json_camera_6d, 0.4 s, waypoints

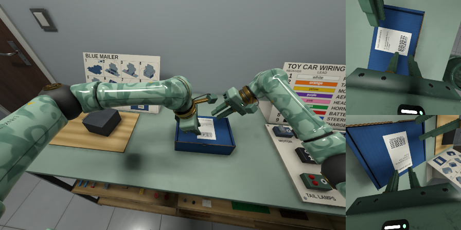R 188 -2 544, -61 51 61, -79 -48 -38, 26. L 95 52 491, 43 54 73, -9 82 -56, 26. Base. Head 8 46. Camera 1319, 0 -70 -72
{"right": {"position": [0.188, -0.002, 0.544], "rotation": [-0.098, 0.716, -0.691, -0.790, -0.479, -0.383], "gripper": 0.026}, "left": {"position": [0.095, 0.052, 0.491], "rotation": [0.900, -0.175, -0.398, -0.088, 0.824, -0.560], "gripper": 0.026}, "base": [0.000, 0.000, 0.000], "head": [0.143, 0.798]}

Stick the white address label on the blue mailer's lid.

{"right": {"position": [0.265, -0.022, 0.494], "rotation": [-0.097, 0.715, -0.692, -0.791, -0.478, -0.383], "gripper": 0.067}, "left": {"position": [0.017, 0.021, 0.451], "rotation": [0.904, -0.172, -0.391, -0.087, 0.822, -0.562], "gripper": 0.067}, "base": [0.000, 0.000, 0.000], "head": [0.142, 0.798]}
